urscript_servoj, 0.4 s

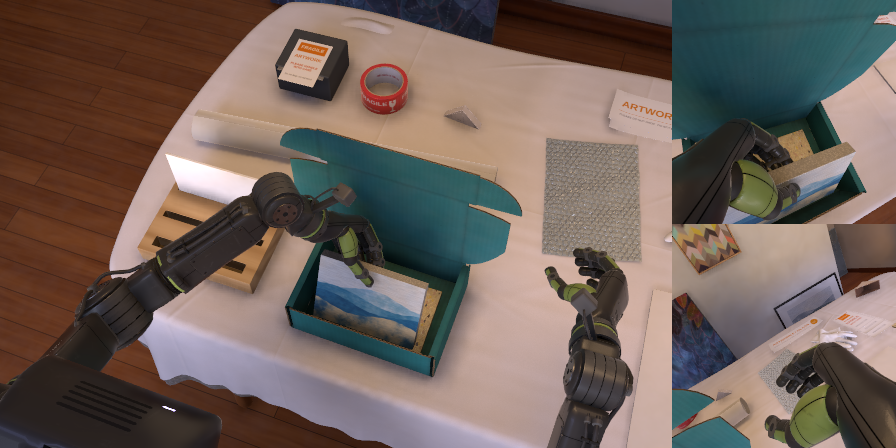R joints 21 31 9 101 43 -58 61, 601 -339 256, 57 67 -47, 76 -65 0, 34, tips 15 22 124, 21 71 125, 4 72 125, -12 73 122, -28 74 109. L joints 54 10 -46 73 59 -76 55, 547 -51 152, -41 -57 -71, -90 11 43, 13, tips 15 -32 124, 21 -60 125, 4 -60 125, -12 -58 122, -28 -56 109. Torso joints 420. Base. Camera -55 -309 1353, 47 24 -85, 36 -93 -7
servoj([0.3602, 0.5413, 0.1590, 1.7709, 0.7498, -1.0101, 1.0687]) # right
rq_move(164) # right
set_thumb([0.015, 0.022, 0.124]) # right
set_index([0.021, 0.071, 0.125]) # right
set_middle([0.004, 0.072, 0.125]) # right
set_ring([-0.012, 0.073, 0.122]) # right
set_little([-0.028, 0.074, 0.109]) # right
servoj([0.9468, 0.1810, -0.8084, 1.2746, 1.0255, -1.3251, 0.9576]) # left
rq_move(220) # left
set_thumb([0.015, -0.032, 0.124]) # left
set_index([0.021, -0.060, 0.125]) # left
set_middle([0.004, -0.060, 0.125]) # left
set_ring([-0.012, -0.058, 0.122]) # left
set_little([-0.028, -0.056, 0.109]) # left
set_torso([0.420])
set_base([0.000, 0.000, 0.0000])

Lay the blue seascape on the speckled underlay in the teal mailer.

rq_move(163) # right
set_index([0.021, 0.072, 0.125]) # right
set_ring([-0.012, 0.072, 0.122]) # right
set_little([-0.028, 0.075, 0.109]) # right
servoj([0.9280, 0.1592, -0.8116, 1.1918, 1.0366, -1.2991, 0.9097]) # left
rq_move(254) # left
set_thumb([0.014, -0.049, 0.118]) # left
set_index([0.021, -0.051, 0.122]) # left
set_middle([0.004, -0.056, 0.123]) # left
set_ring([-0.012, -0.055, 0.121]) # left
set_little([-0.027, -0.055, 0.109]) # left
set_base([0.000, 0.000, -0.0001])
